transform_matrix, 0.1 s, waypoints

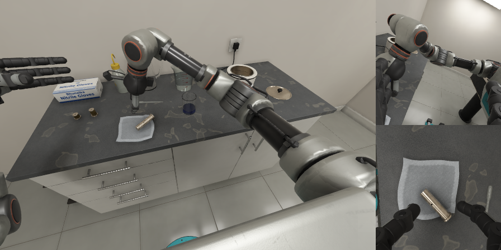R 617 80 1051, 19 34 -92, 98 3 21, 49, tips 0 -34 145, 23 102 129, 0 33 147, -23 103 129. L 476 199 1264, 3 -100 -7, -94 -5 35, 126, tips 0 76 145, 23 -74 147, 0 -74 147, -23 -74 147. Camera 127 -20 1416, 65 -17 -74, -25 -97 0
right matrix: -0.096 0.977 0.188 0.617 0.942 0.029 0.335 0.080 0.322 0.209 -0.923 1.051; gripper: 0.049; thumb: 0.000 -0.034 0.145; index: 0.023 0.102 0.129; middle: 0.000 0.033 0.147; ring: -0.023 0.103 0.129
left matrix: 0.350 -0.936 0.027 0.476 -0.056 -0.050 -0.997 0.199 0.935 0.348 -0.070 1.264; gripper: 0.126; thumb: 0.000 0.076 0.145; index: 0.023 -0.074 0.147; middle: 0.000 -0.074 0.147; ring: -0.023 -0.074 0.147

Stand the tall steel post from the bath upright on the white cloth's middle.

right matrix: -0.269 0.957 0.106 0.616 0.939 0.236 0.252 0.081 0.217 0.167 -0.962 1.037; gripper: 0.050; thumb: 0.000 -0.035 0.145; index: 0.023 0.103 0.129
left matrix: 0.350 -0.936 0.027 0.476 -0.056 -0.049 -0.997 0.199 0.935 0.348 -0.070 1.264
